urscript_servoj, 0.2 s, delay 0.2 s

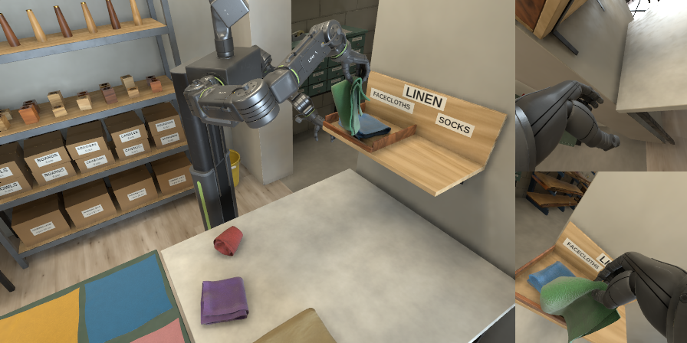R joints 104 32 -75 103 88 -65 25, 507 13 547, 12 14 -98, 62 76 18, 7, tips 13 32 103, 18 52 105, 3 52 104, -11 48 103, -24 49 91. L joints -31 58 -8 135 5 -53 54, 360 281 157, 13 0 -99, -99 1 -13, 60, tips 13 -3 104, 18 -76 105, 3 -75 105, -11 -76 102, -23 -77 91. Torso joints 830. Base. Camera 662 -978 907, -38 72 -58, 90 42 -8
servoj([1.8120, 0.5616, -1.3095, 1.7902, 1.5285, -1.1397, 0.4389]) # right
rq_move(232) # right
set_thumb([0.013, 0.032, 0.103]) # right
set_index([0.018, 0.052, 0.105]) # right
set_middle([0.003, 0.052, 0.104]) # right
set_ring([-0.011, 0.048, 0.103]) # right
set_little([-0.024, 0.049, 0.091]) # right
servoj([-0.5385, 1.0089, -0.1396, 2.3606, 0.0943, -0.9220, 0.9504]) # left
rq_move(67) # left
set_thumb([0.013, -0.003, 0.104]) # left
set_index([0.018, -0.076, 0.105]) # left
set_middle([0.003, -0.075, 0.105]) # left
set_ring([-0.011, -0.076, 0.102]) # left
set_little([-0.023, -0.077, 0.091]) # left
set_torso([0.830])
set_base([0.000, 0.000, 0.0000])

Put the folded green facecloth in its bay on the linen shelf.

servoj([1.7516, 0.8086, -1.2732, 1.9564, 1.5604, -1.1477, 0.3883]) # right
rq_move(255) # right
set_thumb([0.014, 0.038, 0.101]) # right
set_index([0.017, 0.046, 0.103]) # right
set_middle([0.003, 0.050, 0.104]) # right
set_ring([-0.011, 0.048, 0.102]) # right
servoj([-0.5362, 1.0079, -0.1415, 2.3602, 0.0938, -0.9237, 0.9496]) # left
rq_move(66) # left
set_thumb([0.013, -0.004, 0.104]) # left
set_index([0.018, -0.075, 0.105]) # left
set_ring([-0.011, -0.075, 0.102]) # left
set_base([0.000, 0.000, -0.0001])
